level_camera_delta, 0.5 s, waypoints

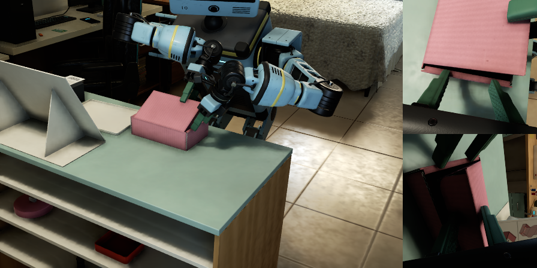R -30 617 1487, -40 63 -67, -32 -78 -54, 34. L 20 652 1404, -43 87 25, 52 1 85, 60. Base. Camera 726, 1 44 90, 100 -3 0

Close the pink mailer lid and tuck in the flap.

R504522507523501487507 L501511500501500497501 B500500500
